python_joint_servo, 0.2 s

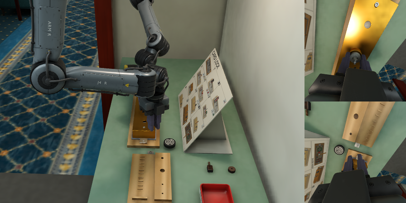R joints -15 11 -13 101 -48 -81 124, 290 -165 131, 0 0 -100, -87 -50 0, 15. L joints 33 20 -90 87 -58 -50 61, 251 49 89, 0 0 -100, -98 -17 0, 31. Torso joints 740. Base. Camera 288 -1109 849, -1 84 -54, 100 2 2
right.servo_j([-0.256, 0.189, -0.235, 1.765, -0.836, -1.418, 2.157])
right.gripper.move(0.015)
left.servo_j([0.572, 0.353, -1.562, 1.510, -1.018, -0.881, 1.060])
left.gripper.move(0.031)
torso.move(0.740)
base.move(0.000, 0.000, 0.000)

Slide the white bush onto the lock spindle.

left.servo_j([0.570, 0.350, -1.569, 1.497, -0.999, -0.875, 1.046])
left.gripper.move(0.026)
